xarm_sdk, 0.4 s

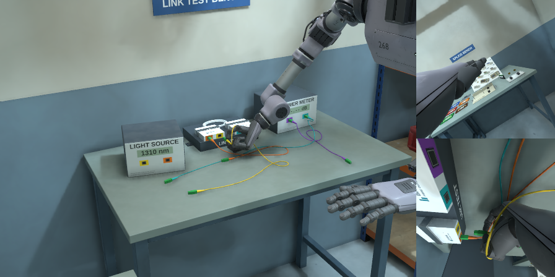R 272 -606 56, 90 -44 -5, 8 28 -96, 0, tips 15 37 108, 22 56 109, 5 45 64, -12 43 56, -28 40 52. L 384 249 226, 51 -15 -85, -85 5 -52, 29, tips 56 -104 74, 30 -143 97, 5 -153 102, -20 -145 97, -44 -122 85. Base. Camera 980 888 789, -36 -84 -40, -91 41 -3
right.set_servo_cartesian([272.5, -606.1, 56.0, -93.2, 16.8, -116.9])
right.set_gripper_position(0)
right.move_thumb(15.1, 37.2, 107.8)
right.move_index(21.7, 56.3, 109.2)
right.move_middle(5.0, 44.7, 63.8)
right.move_ring(-11.7, 42.6, 56.3)
right.move_little(-27.8, 40.5, 51.7)
left.set_servo_cartesian([384.4, 248.8, 225.9, -148.2, -5.8, -96.8])
left.set_gripper_position(257)
left.move_thumb(55.9, -104.1, 73.9)
left.move_index(30.3, -142.9, 96.9)
left.move_middle(5.0, -153.3, 102.1)
left.move_ring(-20.1, -144.7, 97.4)
left.move_little(-44.3, -122.0, 84.8)
base.move(0.0, 0.0, 0.0)

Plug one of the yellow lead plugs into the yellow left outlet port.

right.set_servo_cartesian([271.8, -633.3, 50.1, -93.9, 15.9, -116.6])
right.move_thumb(16.1, 41.3, 105.8)
right.move_index(21.7, 52.3, 107.3)
right.move_middle(5.0, 44.7, 63.9)
right.move_ring(-11.8, 42.6, 56.4)
right.move_little(-27.8, 40.4, 51.8)
left.set_servo_cartesian([384.5, 248.6, 225.9, -148.2, -5.7, -96.9])
left.set_gripper_position(253)
left.move_thumb(55.3, -103.9, 73.7)
left.move_index(30.2, -142.8, 97.4)
left.move_middle(5.0, -153.4, 102.4)
left.move_ring(-19.8, -144.8, 97.2)
base.move(-0.1, 0.0, 0.0)
